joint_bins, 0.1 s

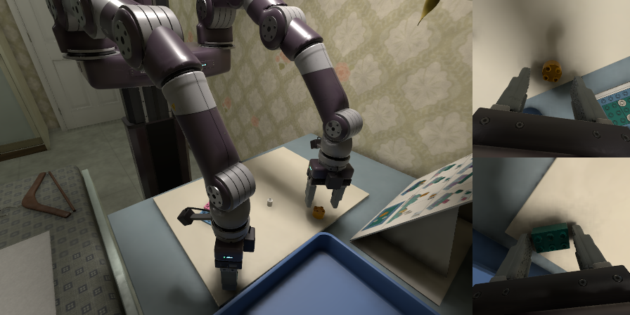R joints -10 94 -3 53 0 35 -40, 559 -105 812, 0 0 -100, -76 64 0, 59. L joints 1 73 36 28 0 42 -39, 563 194 844, 1 0 -100, 62 79 0, 59. Torso joints 863. Base. Camera 793 -272 1269, -68 51 -53, 60 80 1

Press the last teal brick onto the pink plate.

128 128 128 128 128 128 128 53 128 128 128 128 128 128 128 161 128 128 128 128
